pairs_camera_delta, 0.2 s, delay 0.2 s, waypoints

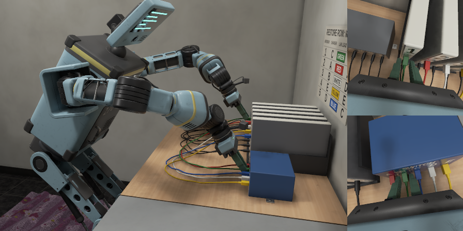R 240 177 1103, 55 83 11, -22 27 -94, 22. L 318 3 1415, 56 83 9, -23 26 -94, 22. Base. Camera 509, 1 -96 -27

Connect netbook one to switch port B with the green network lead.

R: position x=-20 y=-21 z=-2 rotation rx=-0.3 ry=+0.9 rz=+0.2 grip=-1 | L: position x=-18 y=-16 z=+1 rotation rx=+0.2 ry=-0.3 rz=-0.1 grip=-1 | base forward=+1 left=+0 turn_left=+0.0
